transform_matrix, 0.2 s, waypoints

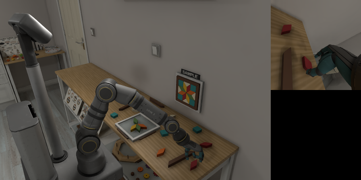R 443 -307 47, 2 -3 -100, 60 -80 3, 30, tips 12 9 105, 13 68 106, 6 36 62. Base. Camera -151 -742 764, 49 75 -44, 82 -57 -5
matrix: 0.799 0.601 0.021 0.443 0.602 -0.798 -0.026 -0.307 0.001 0.033 -0.999 0.047; gripper: 0.030; thumb: 0.012 0.009 0.105; index: 0.013 0.068 0.106; middle: 0.006 0.036 0.062
base: 0.000 0.000 0.000

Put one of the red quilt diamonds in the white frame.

matrix: 0.804 0.595 0.016 0.445 0.595 -0.803 -0.033 -0.307 -0.007 0.036 -0.999 0.031; gripper: 0.024; thumb: 0.012 0.013 0.105; index: 0.013 0.063 0.106
